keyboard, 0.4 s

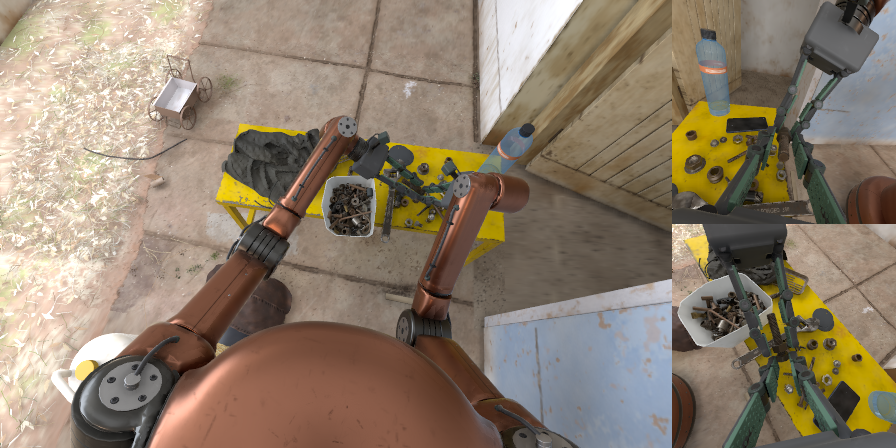R 258 808 403, -31 85 42, 49 -24 84, 20. L 219 804 424, 83 43 -35, -40 2 -92, 31. Camera 1421, 0 93 36, 100 0 0

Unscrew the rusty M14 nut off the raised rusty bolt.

R> x20 L> f1 i42 e22 l17
